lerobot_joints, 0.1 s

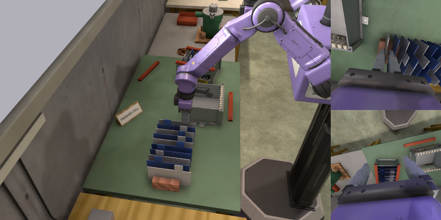R joints 135 76 70 139 73 121 -159, 320 -240 292, 0 0 -100, 0 100 0, 94. L joints 134 -10 -5 96 29 -46 4, 530 229 113, 0 0 -100, -4 100 0, 14. Torso joints 766. Base. Camera 406 1103 944, 17 -73 -66, -98 -21 -2
{"right_j1.pos": 134.7, "right_j2.pos": 76.2, "right_j3.pos": 70.3, "right_j4.pos": 139.2, "right_j5.pos": 73.3, "right_j6.pos": 121.1, "right_j7.pos": -158.7, "right_grip.pos": 100, "left_j1.pos": 134.4, "left_j2.pos": -10.0, "left_j3.pos": -5.3, "left_j4.pos": 95.8, "left_j5.pos": 29.4, "left_j6.pos": -46.5, "left_j7.pos": 4.4, "left_grip.pos": 14, "t1.pos": 766.2, "forward.pos": 0.0, "left.pos": 0.0, "turn_left.pos": 0.0}

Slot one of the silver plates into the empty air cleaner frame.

{"right_j1.pos": 134.7, "right_j2.pos": 76.2, "right_j3.pos": 70.3, "right_j4.pos": 139.1, "right_j5.pos": 73.3, "right_j6.pos": 121.1, "right_j7.pos": -158.7, "right_grip.pos": 100, "left_j1.pos": 133.9, "left_j2.pos": -10.0, "left_j3.pos": -5.3, "left_j4.pos": 95.8, "left_j5.pos": 29.3, "left_j6.pos": -45.8, "left_j7.pos": 4.1, "left_grip.pos": 14, "t1.pos": 766.2, "forward.pos": 0.0, "left.pos": 0.0, "turn_left.pos": 0.0}
